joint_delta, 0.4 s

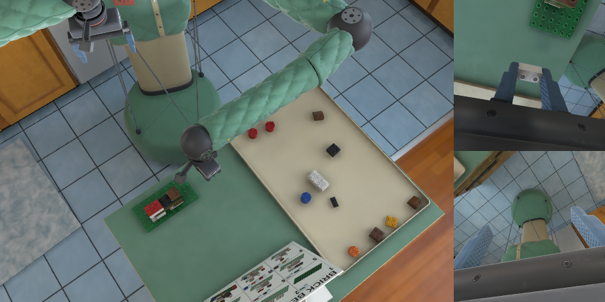R joints 115 40 -75 125 -56 103 -88, 490 -82 449, 0 0 -100, 0 -100 0, 110. L joints 99 37 -99 108 95 -84 7, 732 85 137, 0 0 -100, -89 -46 0, 31. Torso joints 659. Camera 1204 79 1335, -40 7 -91, 22 97 -3

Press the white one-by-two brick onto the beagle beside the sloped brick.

R500500500500500500500500 L495415511444505500491471
